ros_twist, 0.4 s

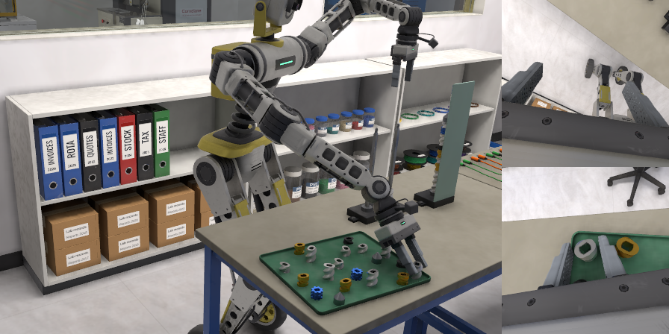R 697 -319 32, 65 -13 -75, -19 -98 0, 36. L 378 317 333, 0 0 -100, 0 -100 0, 110. Base. Camera 1030 -1572 741, -51 78 -36, 83 56 4

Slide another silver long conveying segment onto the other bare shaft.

right_twist: {linear: {x: -0.001, y: -0.001, z: 0.003}, angular: {x: 0.01, y: -0.02, z: 0.00}}
right_gripper: {position: 0.000}
left_twist: {linear: {x: 0.000, y: 0.000, z: 0.000}, angular: {x: 0.00, y: 0.00, z: 0.00}}
left_gripper: {position: 0.110}
cmd_vel: {linear: {x: 0.000, y: 0.000}, angular: {z: 0.000}}
